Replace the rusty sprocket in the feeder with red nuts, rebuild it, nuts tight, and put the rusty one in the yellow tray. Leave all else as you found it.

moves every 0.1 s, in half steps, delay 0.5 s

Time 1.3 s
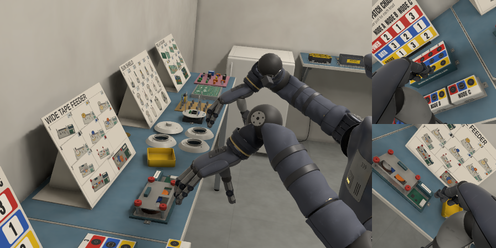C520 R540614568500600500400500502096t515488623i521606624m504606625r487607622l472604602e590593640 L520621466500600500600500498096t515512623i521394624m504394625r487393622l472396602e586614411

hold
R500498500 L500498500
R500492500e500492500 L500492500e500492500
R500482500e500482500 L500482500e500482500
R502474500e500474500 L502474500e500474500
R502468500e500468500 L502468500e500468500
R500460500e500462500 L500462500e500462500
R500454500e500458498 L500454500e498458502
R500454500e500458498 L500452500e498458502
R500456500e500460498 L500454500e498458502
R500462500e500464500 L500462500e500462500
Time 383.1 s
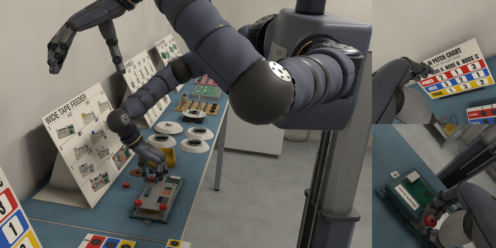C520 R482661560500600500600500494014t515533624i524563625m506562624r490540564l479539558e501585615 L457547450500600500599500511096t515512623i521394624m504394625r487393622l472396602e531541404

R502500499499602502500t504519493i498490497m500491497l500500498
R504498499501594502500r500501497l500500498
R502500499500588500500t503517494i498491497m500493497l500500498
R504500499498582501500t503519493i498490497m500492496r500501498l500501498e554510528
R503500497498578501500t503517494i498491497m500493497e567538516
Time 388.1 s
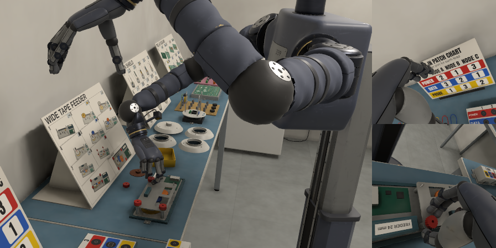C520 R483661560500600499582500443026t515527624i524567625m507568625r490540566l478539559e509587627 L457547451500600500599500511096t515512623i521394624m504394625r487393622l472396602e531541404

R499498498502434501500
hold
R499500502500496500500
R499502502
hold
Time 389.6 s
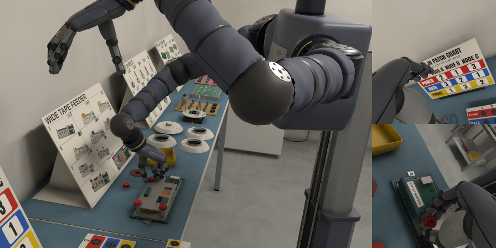C520 R483660560500600500592500539017t515530625i524562625m507562625r490540566l478539559e498584608 L457547450500600500599500511096t515512623i521394624m504394625r487393622l472396602e531541404

R502498501498610501500r500500497l501500498
R502498501500610500500l500500498
R502500501500608500500i498491497r500500497l500500498
R502500501499604502500l500500498e561486570
R502500501499598502500
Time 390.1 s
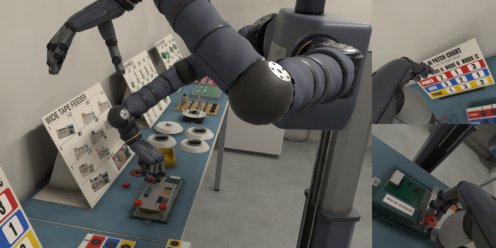C520 R482661560500600500590500456013t514533623i524562624m506561624r490540563l479540556e506586623 L457547450500600500599500511096t515512623i521394624m504394625r487393622l472396602e531541404

R502500499501592502500r500501498l500501498
R504500499500586500500e558512529
R504500499498582501500e573540517
R504500499499580502500t504517494r500501499l500501499
R501500498501578502500e562550493
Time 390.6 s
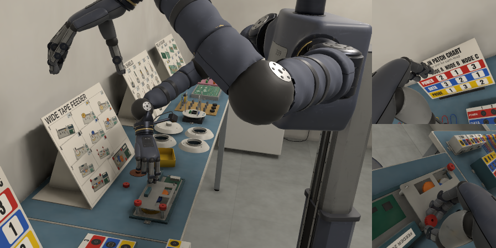C520 R483661561500600501512501401013t514534623i523562625m505561624r490540559l479540553e522584642 L458547450500600500599500511096t515512623i521394624m504394625r487393622l472396602e531541404

R501500498500580500500
R501500498500594500500r499501499
R501500496502606501500
R499498498502610501500
R499498498502610501500
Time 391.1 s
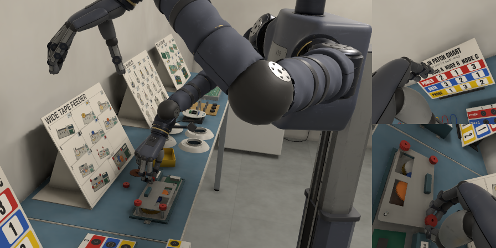C520 R483661561501600500439500421013t514533623i523562624m505561624r490541557l478541552e539593645 L458547451500600500599500511096t515512623i521394624m504394625r487393622l472396602e530541404

R499500498502612501500
R499500498502612501500e515564363
R499500498502610499500
R499498498502600499500
R499498498502560499500
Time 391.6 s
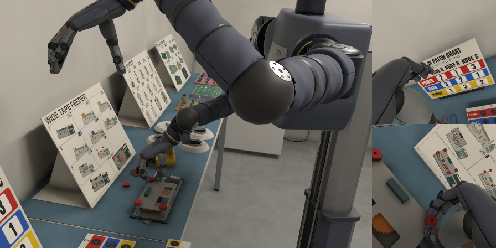C520 R483661560500600499400501505013t515533623i523562624m505561624r490542556l478542551e556616625 L458547451500600500599500511096t515512623i521394624m504394625r487393622l472396602e531541404

hold
hold
R500498500500500500500
Rt501512496i499493498m500495498
R500500500500498500500t500504499i500498499m500499499
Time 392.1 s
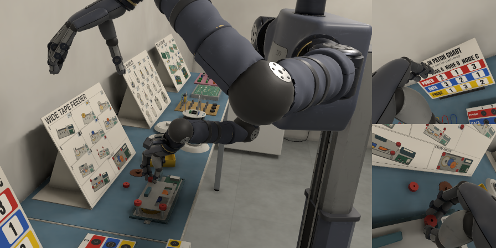C520 R483661560500600500441500581013t515533623i523562624m505561624r490542556l478542551e558627593 L457547450500600500599500511096t515512623i521394624m504394625r487393622l472396602e530541404

R500500500500492500500t500499500i500501500m500501500
R500498500500476500500t500498500i500503500m500502500
R500500500500456500500t500497500i500503500m500503500e501490556
R501500502500434500500
R501500502500416500500i499500500
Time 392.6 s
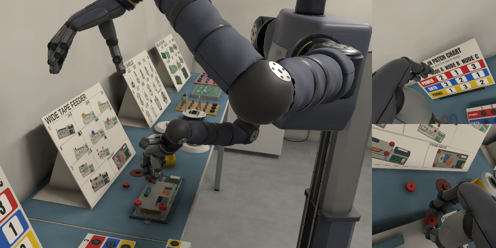C520 R483661560500600500441500581014t515533623i523562625m505561624r490542556l478542551e558627593 L458547450500600500599500511096t515512623i521394624m504394625r487393622l472396602e530541404

R501500502500404500500t500498500i500499500r500499501l500499501e491452621
R502500501499398498500i500500501m500501500r500500503
R501500502499396498500m500501501r500500503
R500500500498394501500i500501500r500500503l500500502
R500500500498394499500
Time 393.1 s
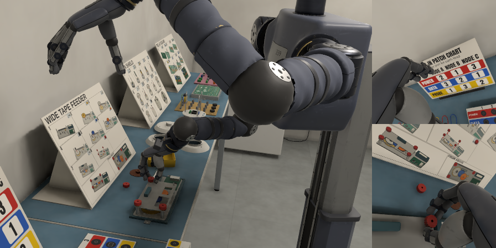C520 R483661560500600500410500544021t514529624i523565625m505564624r490542556l478542551e558623610 L458547450500600500599500511096t515512623i521394624m504394625r487393622l472396602e531541404

R501500502498398499500t500499501
R502500499498408499500r500499501l501500502
R505500496498416499500i501495499
R511500495497418497500i501494499e424434511
R517500493499420496500i502492499l500499501e423440499
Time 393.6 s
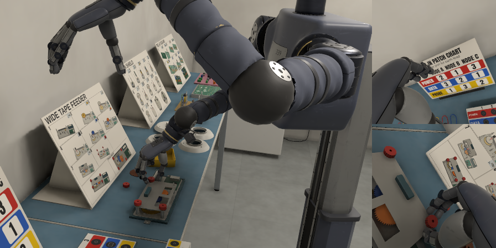C520 R483661560500600501414501449024t515528624i523568626m505566625r490541560l478541554e547603639 L458547451500600500599500511096t515512623i521394624m504394625r487393622l472396602e531541404

R519502495501420496500e439468484
R524504495501412496500i504491499
R530506496500400494500i505491498
R535508500502394493500i505492498
R509500502499394498500i502499500m501501500r500500501
